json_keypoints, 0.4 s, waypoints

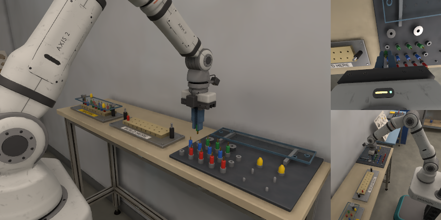R 589 19 84, 0 0 -100, 15 -99 0, 11. Base. Camera 48 -515 373, 58 76 -29, 80 -61 -1
{"arm": {"points": [588.0, 19.0, 204.3, 586.3, 33.7, 84.2, 590.8, 3.4, 84.4]}, "base": [0.0, 0.0, 0.000]}

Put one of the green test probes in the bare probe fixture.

{"arm": {"points": [576.5, 102.8, 234.3, 575.6, 112.5, 114.3, 578.6, 92.8, 114.3]}, "base": [-0.2, 0.0, 0.000]}
